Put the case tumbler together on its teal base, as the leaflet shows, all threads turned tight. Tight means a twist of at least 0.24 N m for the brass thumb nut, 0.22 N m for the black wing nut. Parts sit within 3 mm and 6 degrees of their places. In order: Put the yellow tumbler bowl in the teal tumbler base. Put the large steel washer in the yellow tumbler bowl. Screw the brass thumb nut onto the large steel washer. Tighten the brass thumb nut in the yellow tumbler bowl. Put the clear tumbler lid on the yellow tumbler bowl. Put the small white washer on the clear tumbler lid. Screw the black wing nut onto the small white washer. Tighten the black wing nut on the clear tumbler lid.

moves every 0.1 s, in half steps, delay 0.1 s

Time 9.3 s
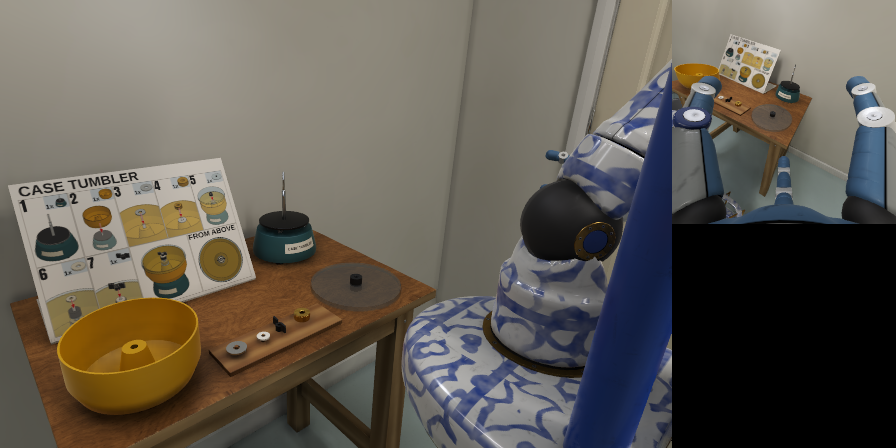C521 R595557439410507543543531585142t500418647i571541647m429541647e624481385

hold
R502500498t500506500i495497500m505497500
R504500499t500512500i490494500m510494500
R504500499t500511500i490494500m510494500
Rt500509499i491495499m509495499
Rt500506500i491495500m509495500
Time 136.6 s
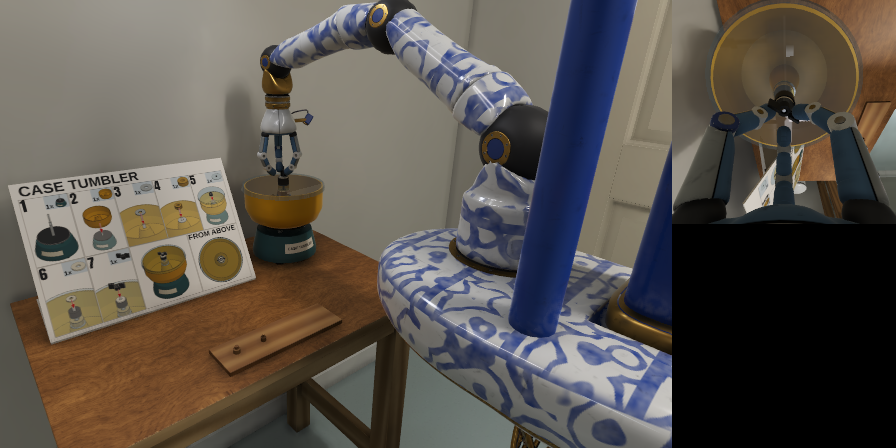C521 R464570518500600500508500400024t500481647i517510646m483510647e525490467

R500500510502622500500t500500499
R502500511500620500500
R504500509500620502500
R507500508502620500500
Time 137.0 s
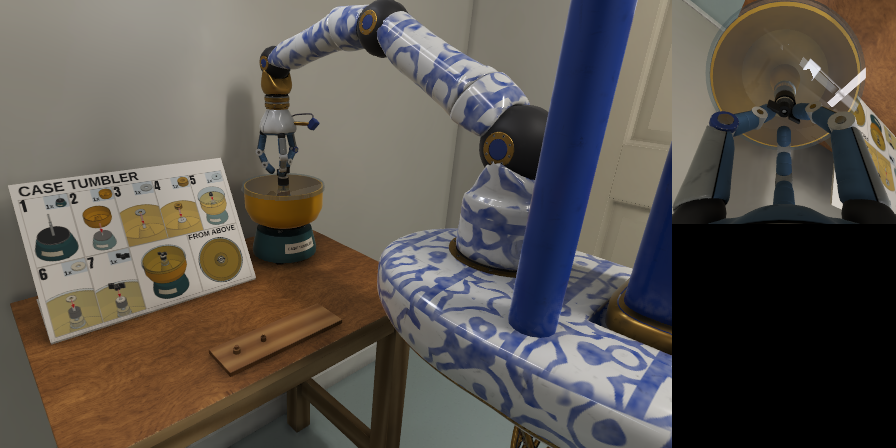C521 R463570520500600500427500432024t500480646i518510647m483510647e521491465

R507500506502622500500i498500500
R507500504502620500500
R510498500502620500500
R510498500500620500500
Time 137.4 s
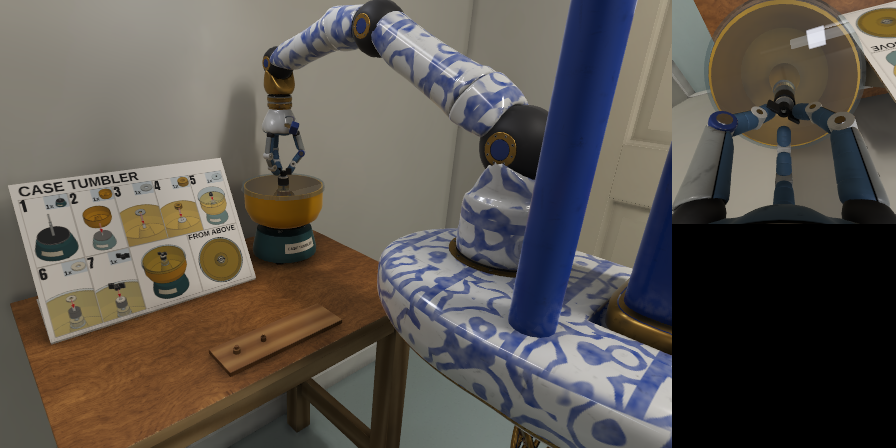C521 R465571522500600500401500514024t500480646i517510647m483510647e519491463

R509500498500620500500
R509500496502622500500t500500501e484490478
R508498493502620500500i500499500
R506500491502620500500
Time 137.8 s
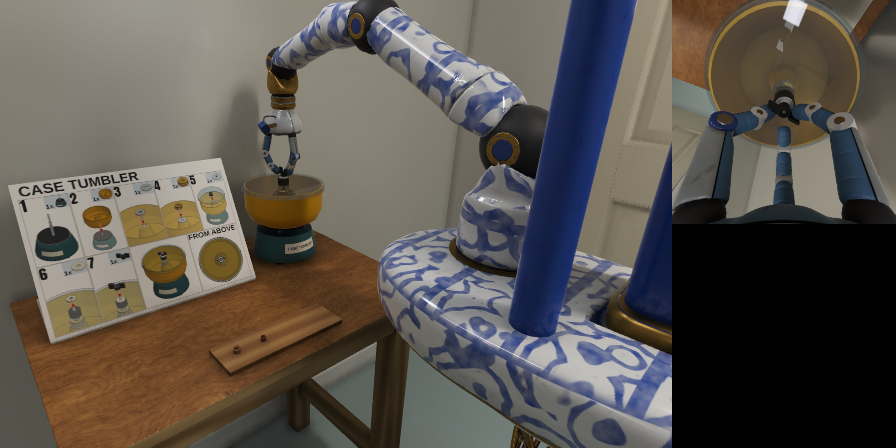C521 R467571521500600500450500587023t500481646i517510647m483510647e516489460

R506500491502620500500
R502500490502620500500
R500500490502620500500t500499500i500500499
R498500489500612500500
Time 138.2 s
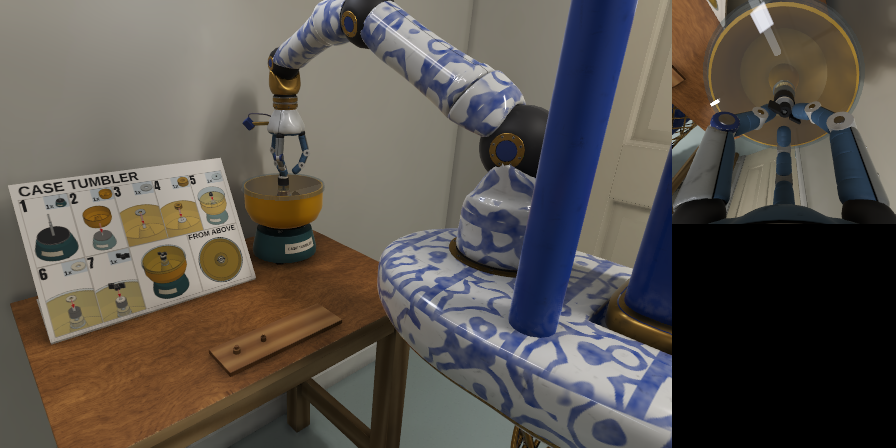C521 R468571520500600500536500593023t500481647i517509647m483510647e513487456

R499500494500570500500
R498500498500526500500t500498500i498500500
hold
hold
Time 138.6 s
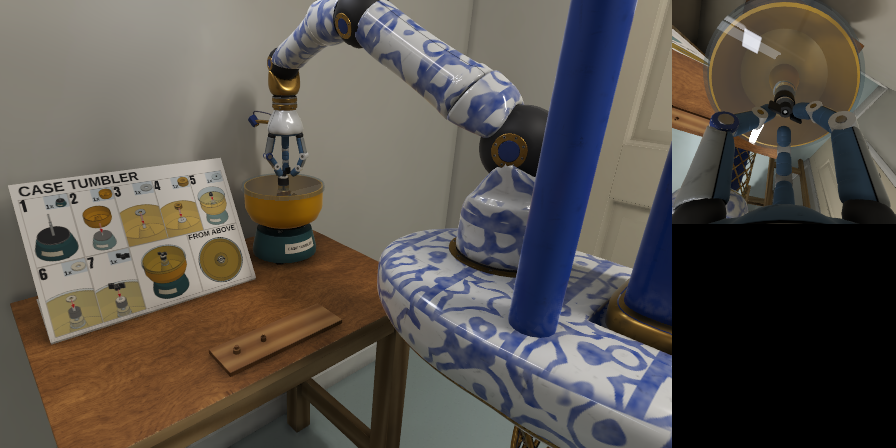C521 R468571518500600500579500561024t500481646i519510647m483510647e511487453

Ri497500499
R500498500500492500500
R501488504500450500500
R502478509500406500500
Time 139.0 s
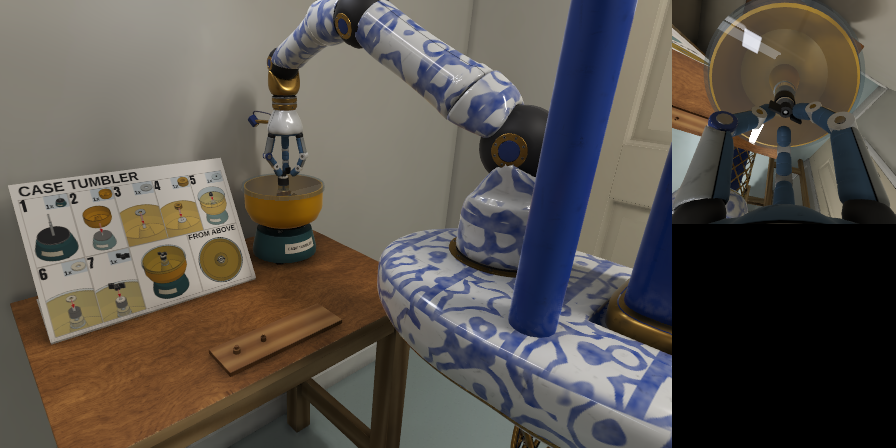C521 R468571518500600500578500563024t500480646i518510647m483510647e511487453

R502476511498384500500t500501500
R500480510498380500500i501500500
R499488506498380500500
R500494500500382500500
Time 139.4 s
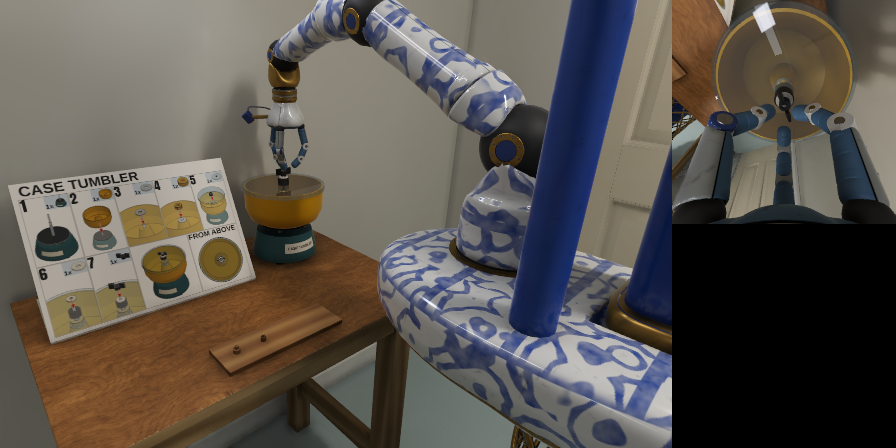C521 R468566520500600500510500600023t500480646i516510646m483510647e515487457

R500498498500380500500
R502500498498380500500
R500500500498380500500
R500500500498382500500
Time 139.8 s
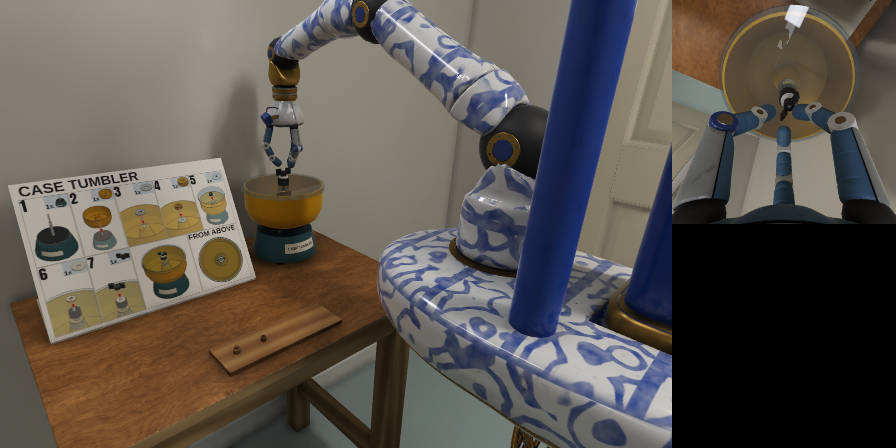C521 R468565520500600500437500578023t500481646i517510646m483510647e519485459

R500500498498382500500
R500500498500380500500
R500500498500380500500
R500500498498382500500
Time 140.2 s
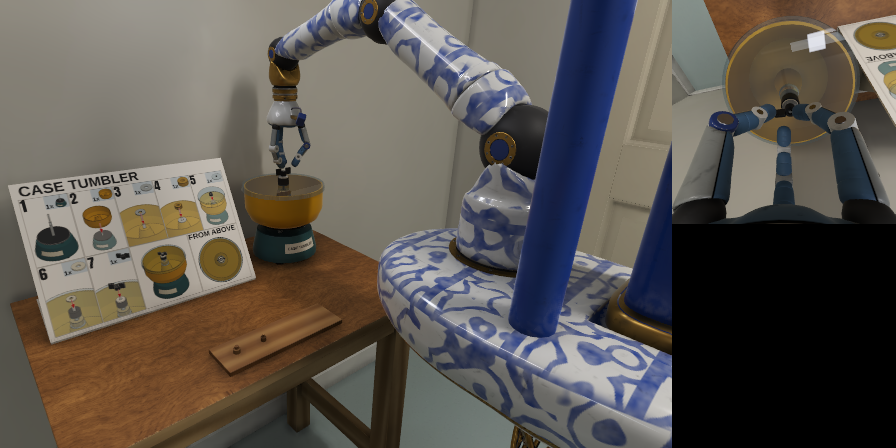C521 R468566520500600500401500489023t500481646i517510646m483510647e523485462

R500502498498382498500
R500500498500380500500
R501500496500380500500
R500500498498380500500
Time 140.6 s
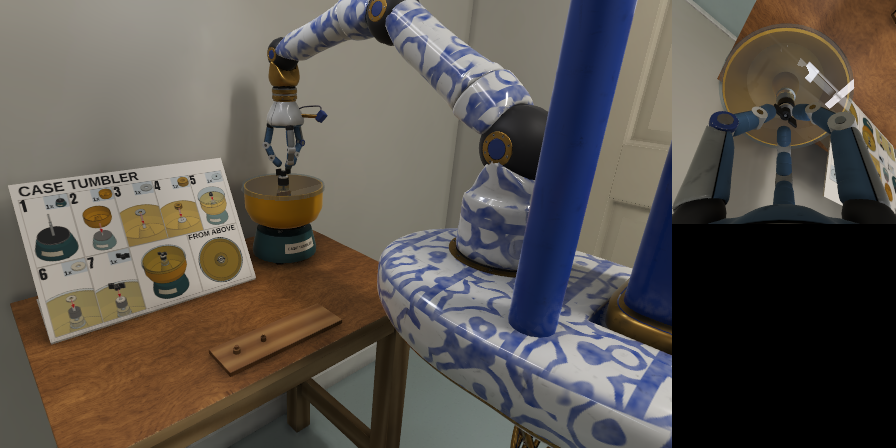C521 R468566519500600500446500416023t500481646i517510646m483510647e526486465

R500500500498380500500
R502502500500390500500
R502514498500430500500
R500524498500482500500
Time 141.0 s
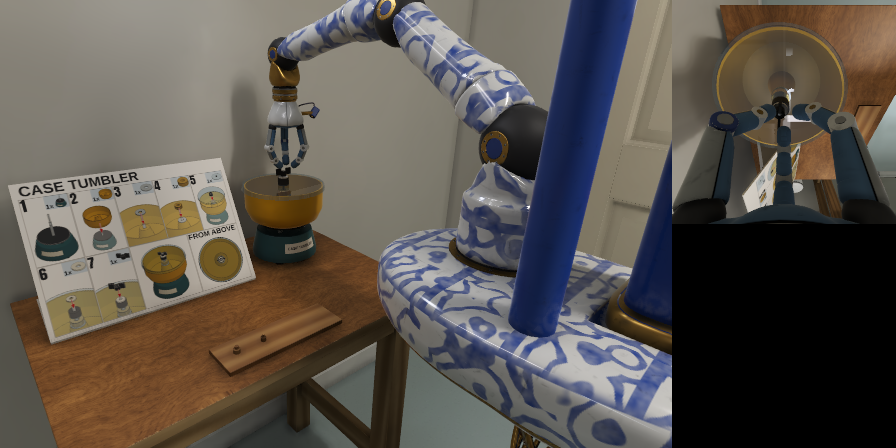C521 R468566519500600500530500404023t500481646i517510646m483510647e529486468

R497524495500544500500
R496516491502594500500
R496506491502616500500
R493502492500620500500m500499500
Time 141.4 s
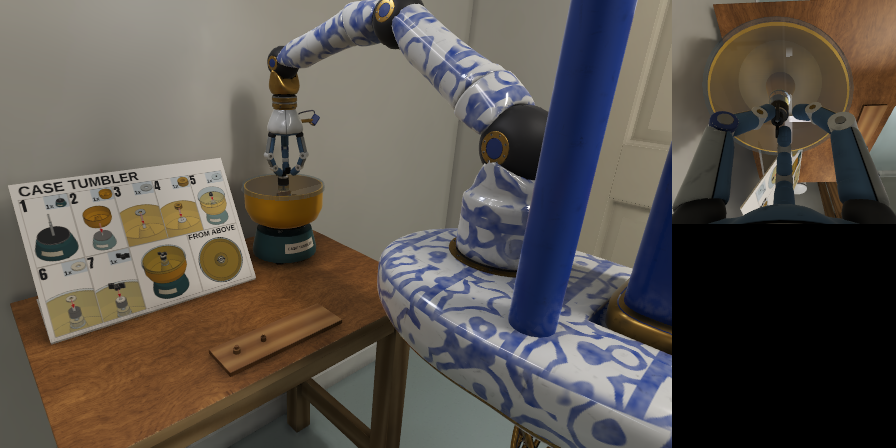C521 R468570518500600500506500400023t500480646i517510646m483511647e528487467

R493502494500622500500
R491500496502622500500
R490500498502620500500m499498500
R490500500500620500500e471506481
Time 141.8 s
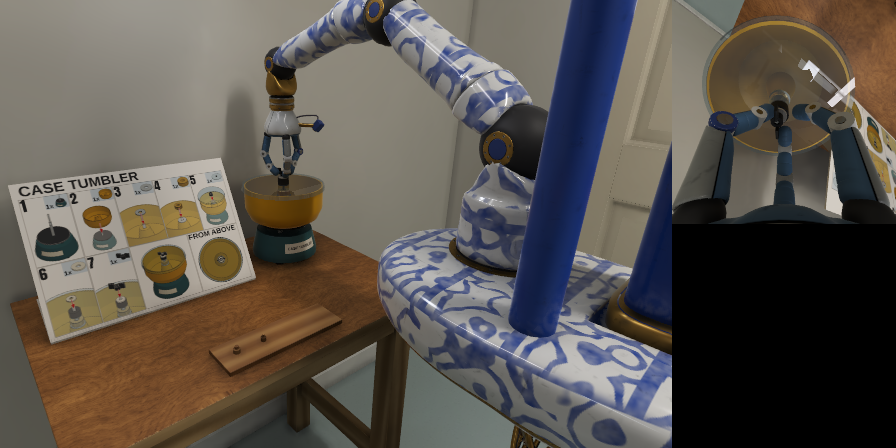C521 R466571517500600500426500433024t500480647i517510646m483511647e523486463

R491500502500620500500
R491500504502620500500
R492500507502622500500
R494500507502622500500t500502500m500498500
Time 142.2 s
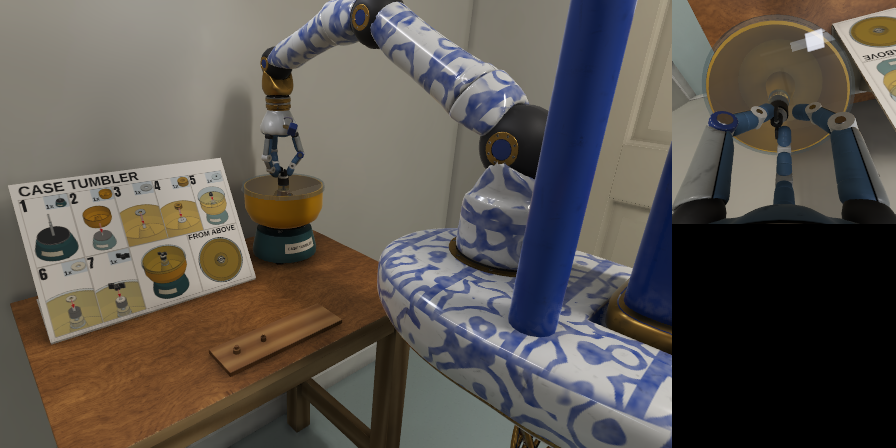C521 R464571517500600500401500516024t500480647i517510646m483510647e518488460

R496500507502620500500
R498500508502620500500
R502500511502622500500
R504500509502622500500
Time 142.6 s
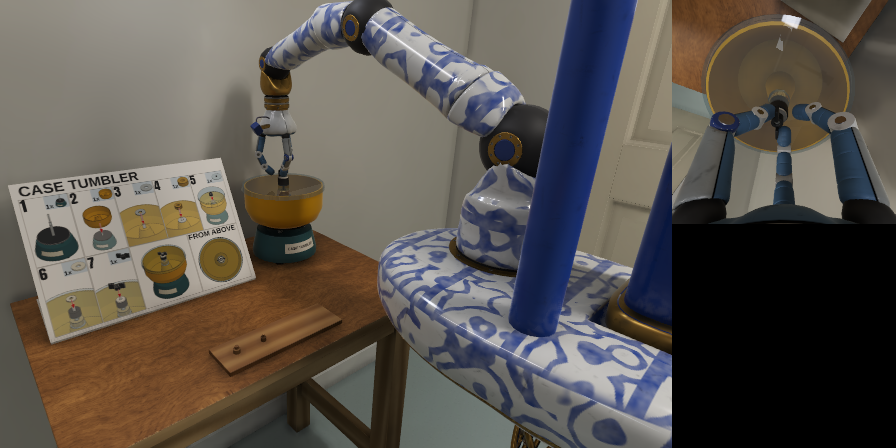C521 R463571519501600500451500587023t500481647i517510646m483510647e514490459

R507500508502620500500
R507500506502620500500
R507500506502620500500t500500499m500497499
R509500504502620500500
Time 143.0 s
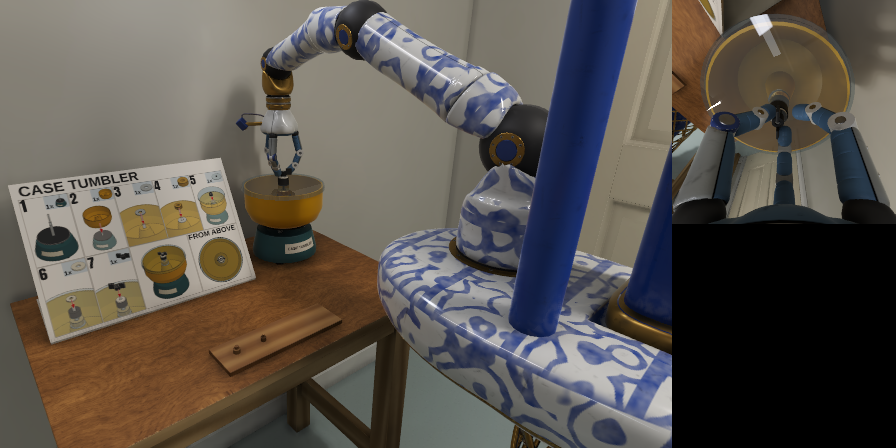C521 R464571521501600500537500593023t500481647i517510646m483511647e511492458

R510500500502620500500
R509498498502614500500m499497500
R505498497502570500500m499497500
R502500498502526500500
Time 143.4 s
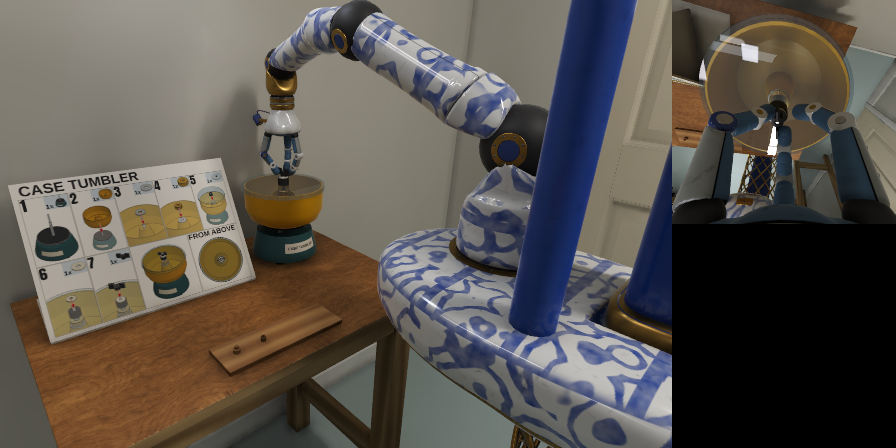C521 R466571522500600500595500530023t500480646i517510646m484510646e509492455

R500498500500504500500
Rm498497500
hold
R498498500500492500500t500500501
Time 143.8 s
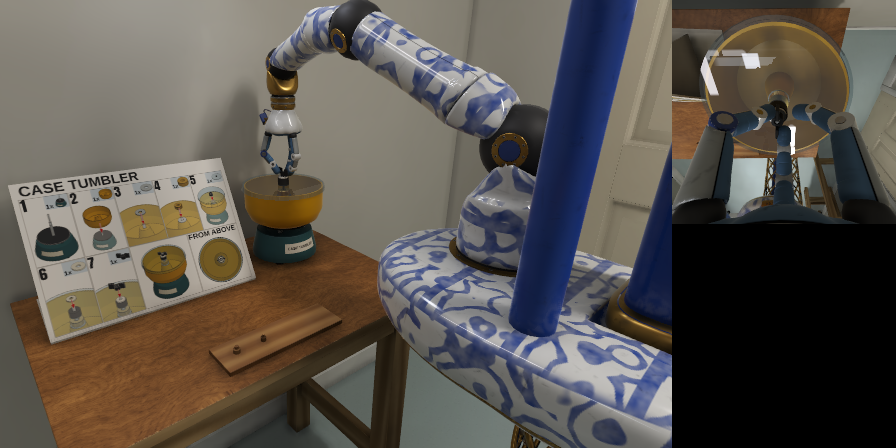C521 R467571522500600500598500519023t500481646i517510646m483510646e509492455

R496490499500450500500
R492480500500406500500m499498500
R490474500498384500500
R492476498498380500500m500501500
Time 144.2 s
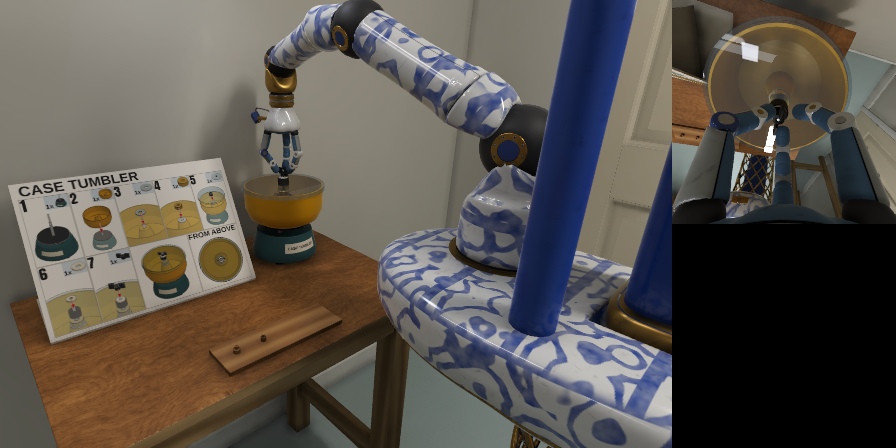C521 R466569522500600500585500553023t500480647i517510646m482508647e510491456

R496486499498380500500m501502500
R500496500498380500500
R502500500498380500500
R502500500498380500500
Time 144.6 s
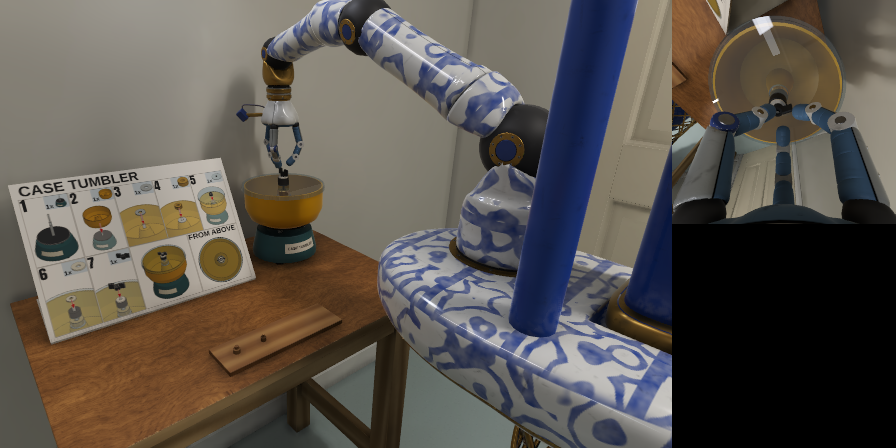C521 R464566521500600500512500599023t500481647i517510646m483509647e514490458

R502500500498380500500
R502500500498380500500
R502500500498380500500
R502500500500380500500
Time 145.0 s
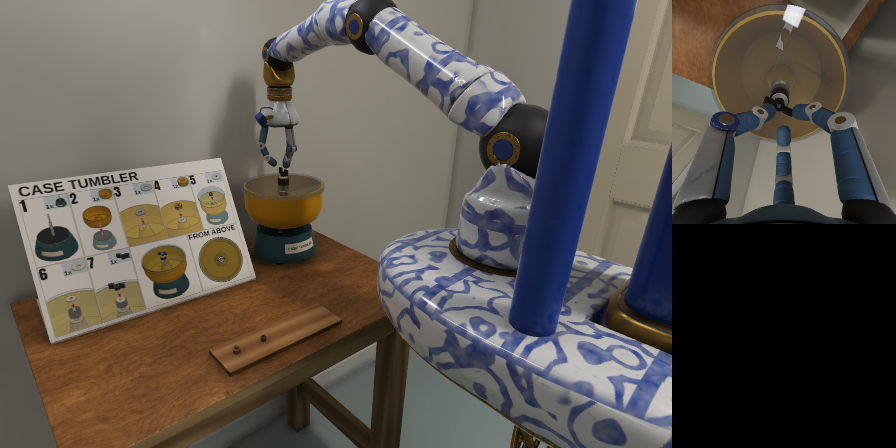C521 R465566521500600500430500572023t500481647i517510646m483510647e517490461

R502500500500382500500
R504500501498382500500
R502500500498380500500e508502508
R502500500498380500500
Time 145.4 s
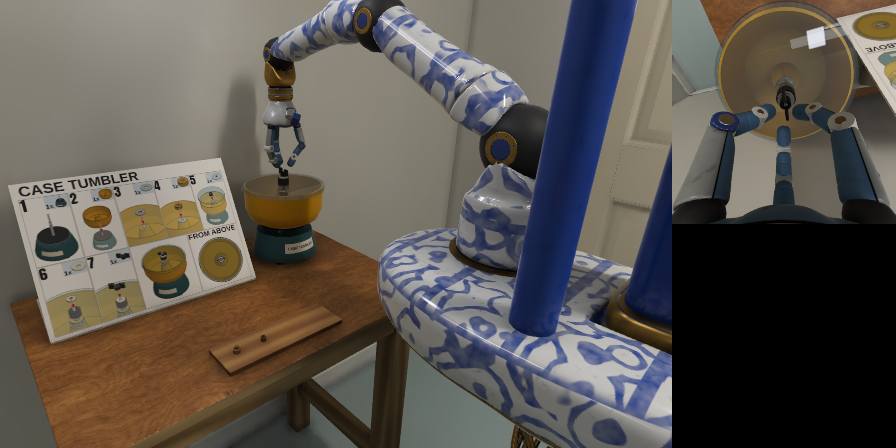C521 R465566522500600500400500491023t500481647i517510646m483510647e520489463

R502500498498380500500
R504500501500380500500
R502500500500380500500
R500502500500388500500
